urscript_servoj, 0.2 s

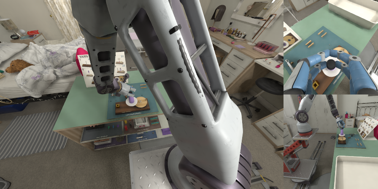R joints -40 34 123 111 -45 57, 703 169 979, 46 -48 -75, -73 -68 -1, 0, tips 18 -7 142, 18 3 140, -18 17 146, -18 -17 145. Torso joints 488. Base. Head -10 49. Camera 248 176 1456, 65 -11 -75, -17 -98 0
servoj([-0.6920, 0.5861, 2.1543, 1.9354, -0.7800, 0.9976])
rq_move(255)
set_thumb([0.018, -0.007, 0.142])
set_index([0.018, 0.003, 0.140])
set_middle([-0.018, 0.017, 0.146])
set_ring([-0.018, -0.017, 0.145])
set_torso([0.488])
set_base([0.000, 0.000, 0.0000])
set_head([-0.1759, 0.8550])

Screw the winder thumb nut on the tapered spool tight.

servoj([-0.6914, 0.6076, 2.0968, 2.0647, -0.8357, 0.9693])
set_thumb([0.018, -0.009, 0.143])
set_index([0.018, 0.006, 0.142])
set_middle([-0.018, 0.004, 0.141])
set_ring([-0.018, -0.005, 0.141])
set_base([0.000, 0.000, -0.0003])
set_head([-0.1762, 0.8567])
